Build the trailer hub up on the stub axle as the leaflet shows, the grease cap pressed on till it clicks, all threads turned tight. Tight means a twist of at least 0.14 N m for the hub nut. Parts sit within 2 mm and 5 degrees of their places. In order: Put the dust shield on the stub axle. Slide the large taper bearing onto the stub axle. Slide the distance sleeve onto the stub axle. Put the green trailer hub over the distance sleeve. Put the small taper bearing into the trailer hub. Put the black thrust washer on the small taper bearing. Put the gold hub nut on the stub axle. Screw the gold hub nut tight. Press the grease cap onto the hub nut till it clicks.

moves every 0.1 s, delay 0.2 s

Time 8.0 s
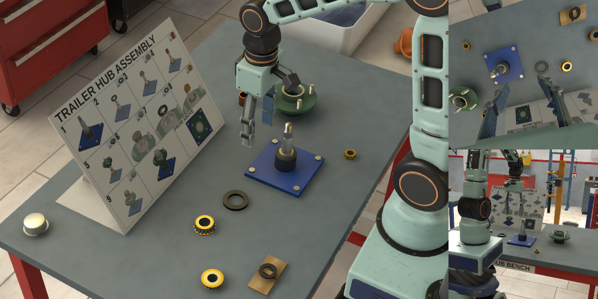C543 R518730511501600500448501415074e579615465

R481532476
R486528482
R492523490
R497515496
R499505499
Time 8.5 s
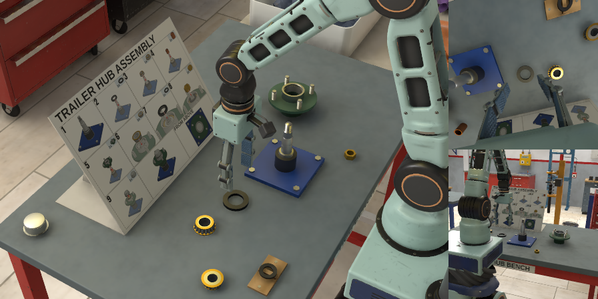C543 R508748498501600500448501415074e567618470

R500500500500500501500
hold
R500500500
R500505499
R501513499
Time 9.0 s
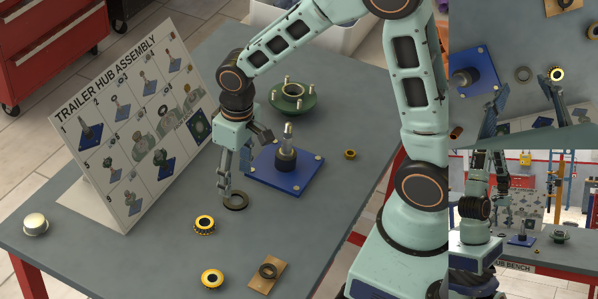C543 R508750498500600500448500415074e565619471

R501520499
R501524498
R501522498
R500517499
R500510500
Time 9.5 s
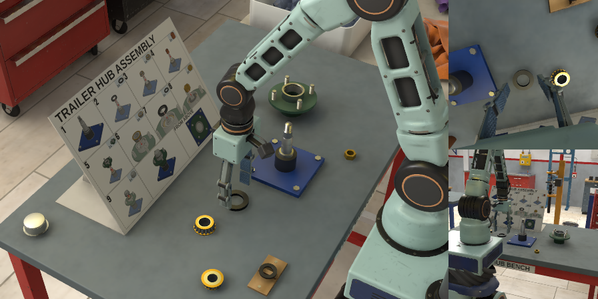C543 R508759497500600500448500415074e560621474

hold
hold
R500500500500500500460
R500500500500500500460
R500500500500500500460
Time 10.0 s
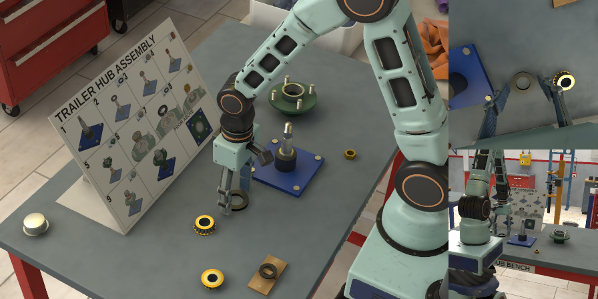C543 R508763497500600500448500415074e557623475

R500500500500500500460
R500500500500500500490
R500500500500500500490
R500500500500500500490
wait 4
R500488500
R500474500
R502461501
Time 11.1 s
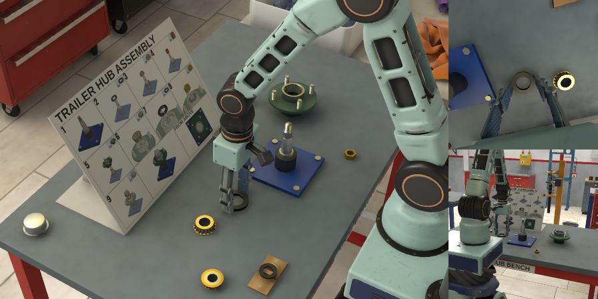C543 R508763497500600500448500415057e557623475

R504455503
R509452509
R516453515
R524460523
R530468529
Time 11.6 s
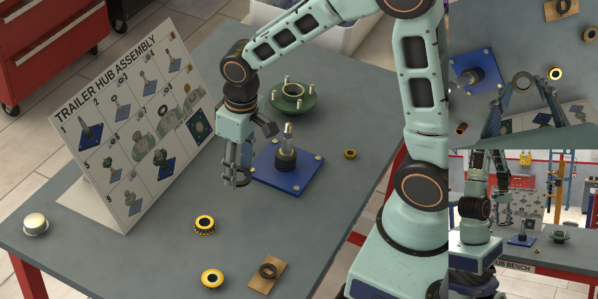C543 R510742499500600500448500415057e571617468

R534475532
R536479533
R533484531
R529489528
R522496521
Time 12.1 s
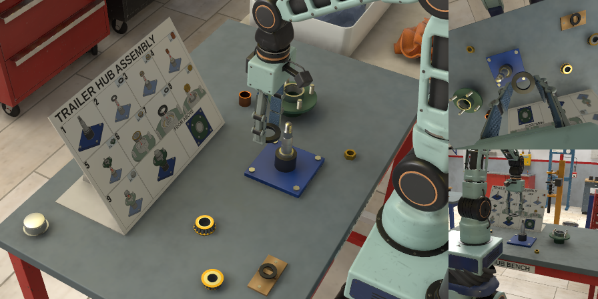C543 R527725514499600500448499415057e584614462

R514502514
R507504507
R502502502500500500500
hold
hold
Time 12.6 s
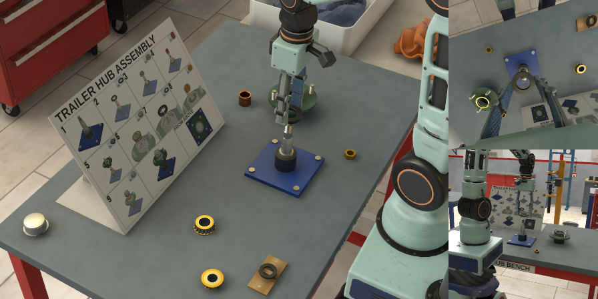C543 R537723523500600500448500415057e586614462

R499503498
R500507497501500500500
R500507498
R500506499
R500513499
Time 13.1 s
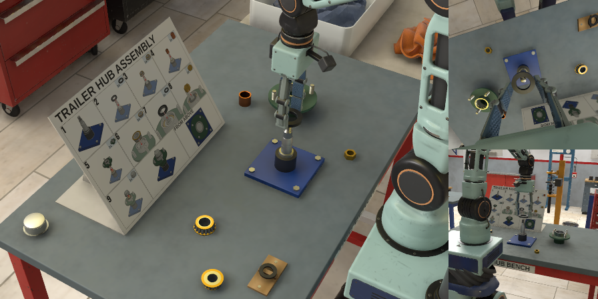C543 R537725523500600500448500415057e586614462

R500522500
R499528501
R500530500
R500529500
R500526500
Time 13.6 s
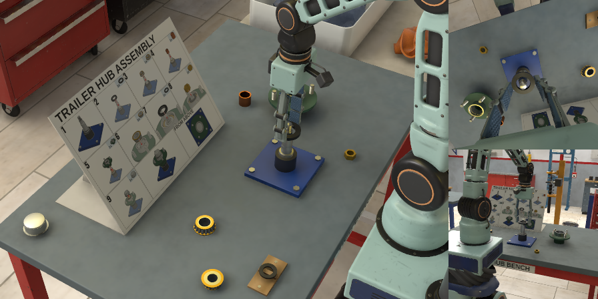C543 R537736523500600500448500415057e582615466

R500519500
R500513500
R500508500
R500507500
R500506500
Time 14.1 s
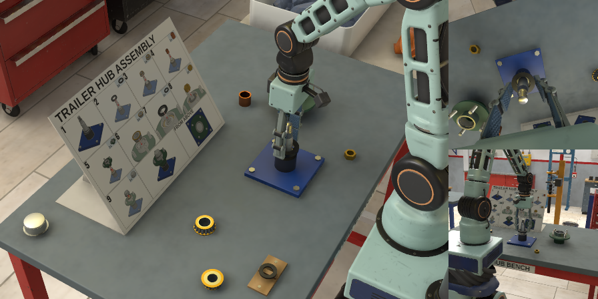C543 R537747523500600500448500415057e577616472

R500504500
R500503500
R500503500
hold
hold
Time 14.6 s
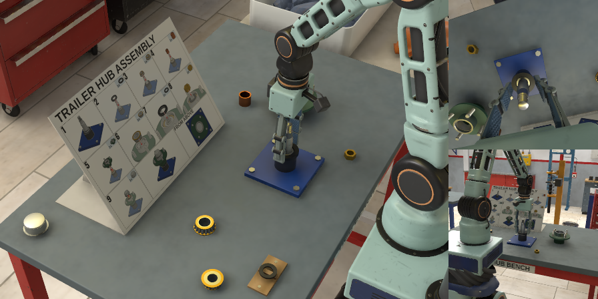C543 R537750522500600500448500415057e575617474

hold
R500500500500500500511
hold
hold
hold
hold
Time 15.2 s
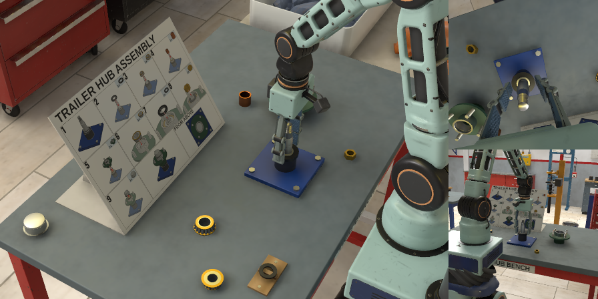C543 R537750523500600501448500415066e575617474

hold
R500489500500501500500
R499476500502504501500
R496463500504508503500
R492457500505511504500
R480458499506513505500
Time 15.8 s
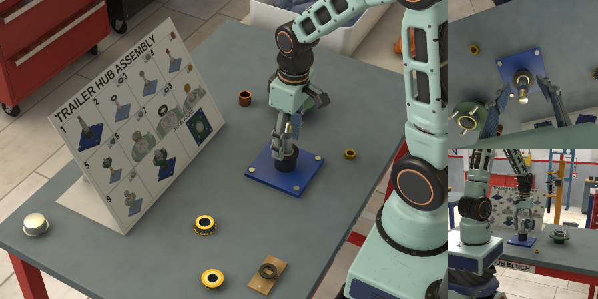C543 R537745523499600502445501416068e578616471

R467464498507514505500
R456477497507515505500
R451489497507514505500
R448495497507514505500
R446497496507514506500
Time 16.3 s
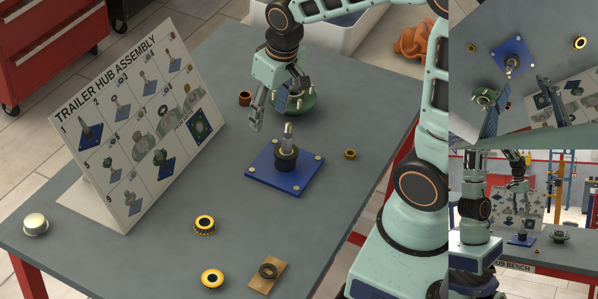C543 R523726522492599515426505433068e586614460

R448499495507514506500
R448499493507514506500
R452498485507514506500
R458497475507514506500
R474496463507514507500
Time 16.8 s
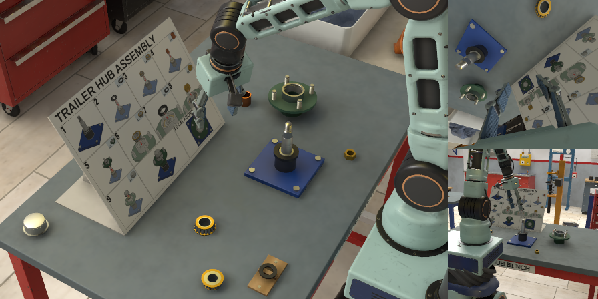C543 R495724520490595531411505455068e572616465

R489497453507514507500
R502497449507514506500
R508500449507515505500
R510509452507515505500
R509521457507515505500
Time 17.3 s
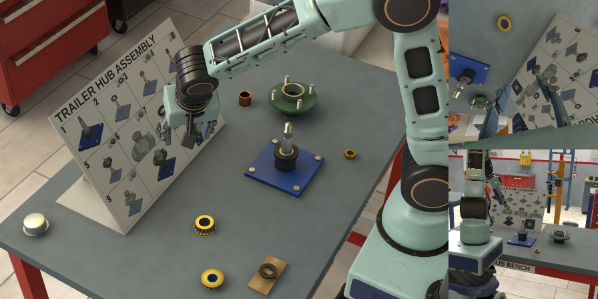C543 R483722499490588546402499481068e566617459

R506534469507515505500
R504544481506514505500
R502545492506513505500
R501540498505511504500
R500531500503508503500
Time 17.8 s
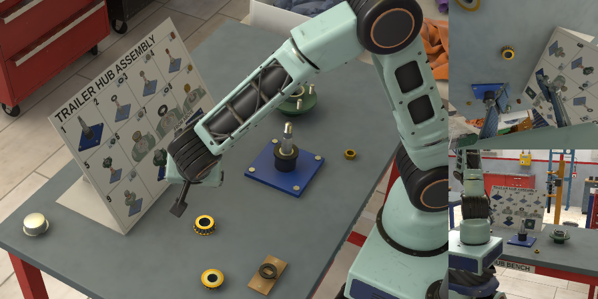C543 R486736480497580560401491507068e554622451

R500523500502505502500e482512497
R501512500e491506500
R501504500500500501500e498501501
hold
hold
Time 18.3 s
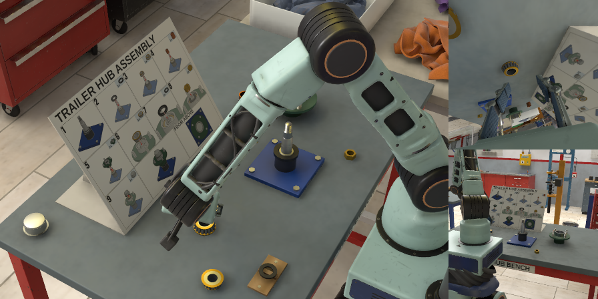C543 R487751479502576565403485520068e540630447

R500503500500500500460
R500506499500500500460
R500508499499500500460
R501508499499500500460
R502508499500500500468
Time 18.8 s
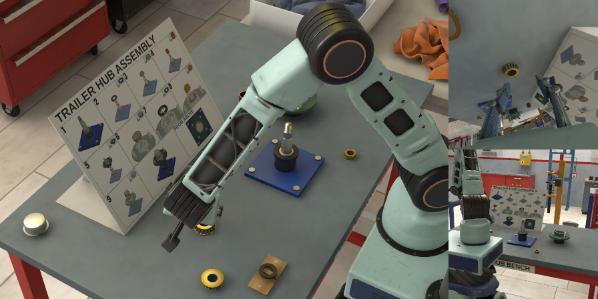C543 R487752479501576565403485520062e539631447

R501509499
R500509499
R500509500
R500509500
R500508500
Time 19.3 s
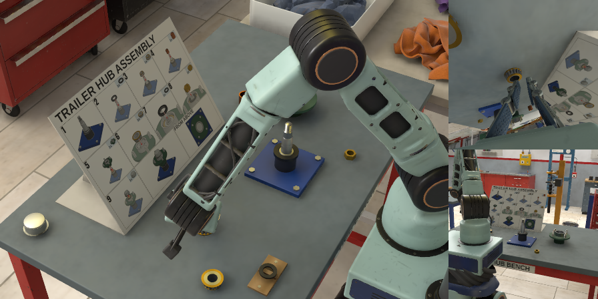C543 R487757478501576565403485520019e537633446

hold
hold
hold
R500500500500500500481
hold
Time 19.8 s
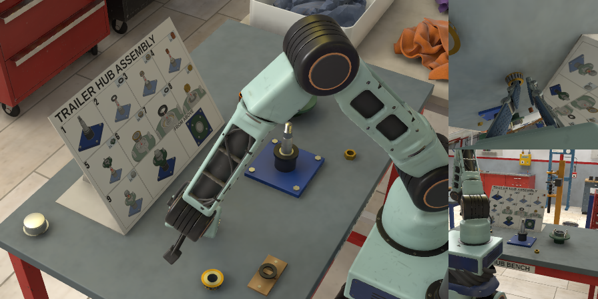C543 R487760478501576565403485520019e535634445

hold
hold
hold
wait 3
R501491502500503500500
R503481505500506500500
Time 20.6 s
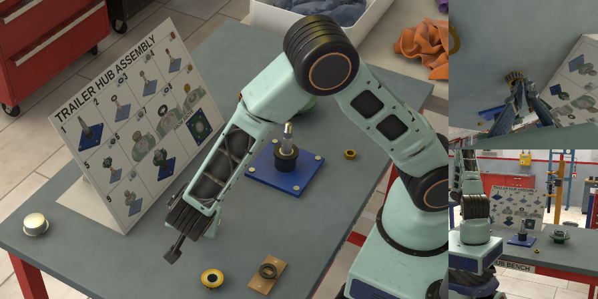C543 R487760478501576565403484520006e535634445

R507479511500511500500
R510482516500515500500
R512486520500516499500
R514490522500517499500
R515494523501517500500
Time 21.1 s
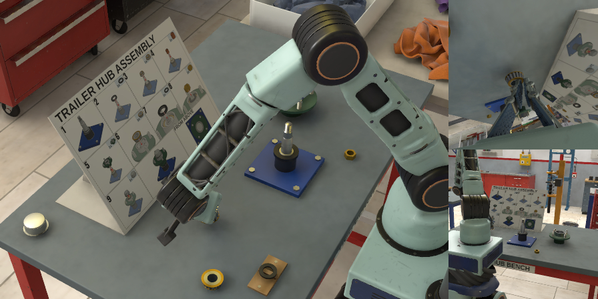C543 R490752483511576564407484534006e538632449

R515496523501517500500
R515497523501517500500
R515498523500517499500
R515498524500516500500
R515498524501516500500
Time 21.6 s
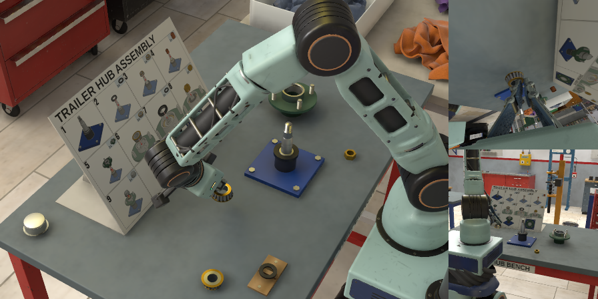C543 R498749495531576557423484562006e537632454

R515498523501517500500
R514498523500517500500
R515499524500517500500
R515499523500516500500e496506519
R514501523501516500500e496507520
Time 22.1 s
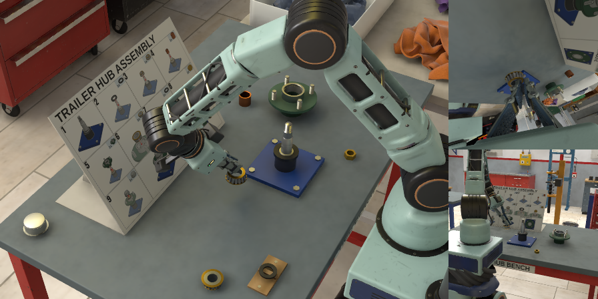C543 R507748508548576545447484583006e535634462

R514504522501516499500
R511508517500513500500
R507511511500510500500
R503507505
hold
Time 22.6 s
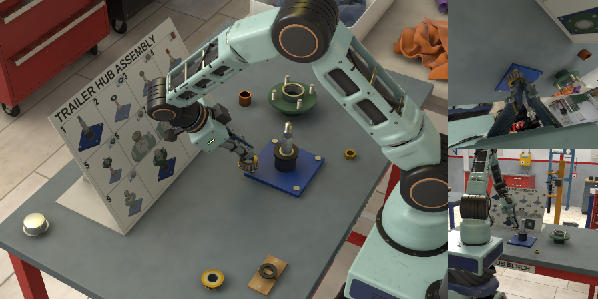C543 R514750519559575529474484595006e532638472

hold
R500500500
R500501500
R501506501499500501500
R502511502498500502500
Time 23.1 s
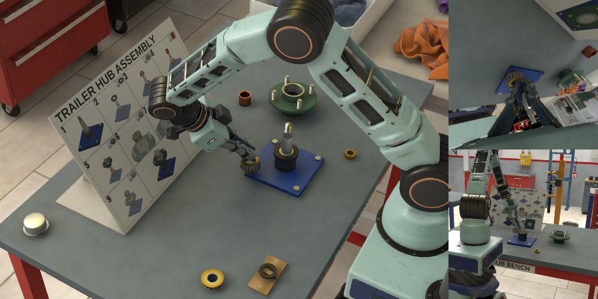C543 R515751520560575527478484596006e531640473

R501512502
R500510501
R500505500
R500501500500500501500
hold
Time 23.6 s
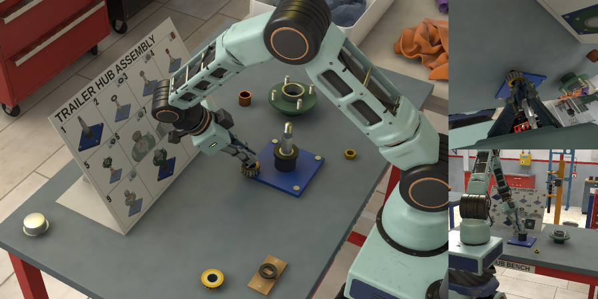C543 R516756521559576525478485596006e530642474

hold
R501500500500500500511
hold
R500500500
hold
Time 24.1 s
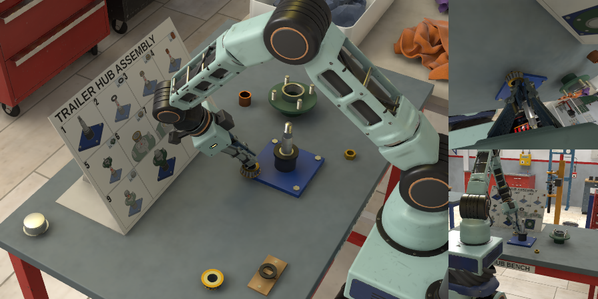C543 R516757521559577525478485596008e530641474

R500500500
R500497500
R500493500
R500490500
R500490500
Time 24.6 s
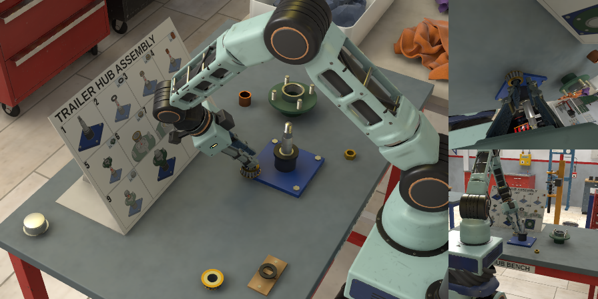C543 R516756521559577525478485596018e530641474

R500494500
hold
hold
R500499499497499506540
R500498497493498513540
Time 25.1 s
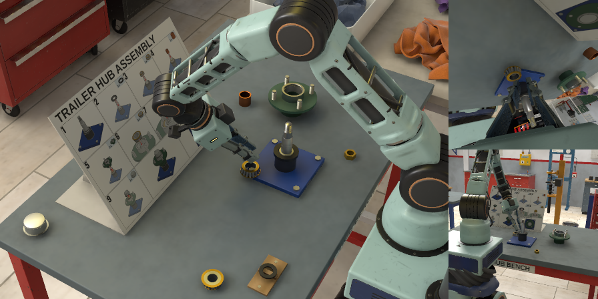C543 R516753521558577525478485596018e532639474

R501498497492498517540
R500499497492498517531
R499500496491498516500
R499500496491498516500
R500500496492499516500
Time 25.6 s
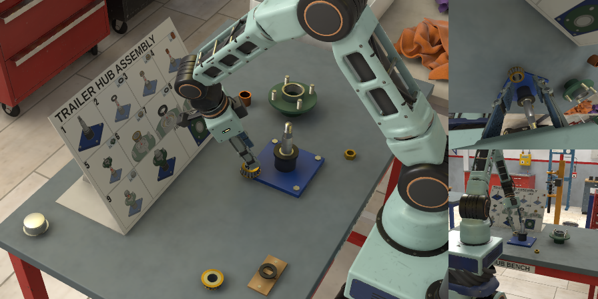C543 R516752520539590518478490597056e545630475

R500500496492498516500
R500501497491498516500
R500501497492498516500
R500500499495499510500
hold
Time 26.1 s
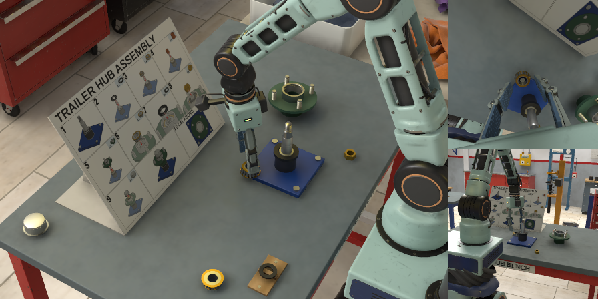C543 R515753518509599504476498597060e560622477

hold
hold
R501510500500502500500
R501520501500504500500
R501522500500504500500
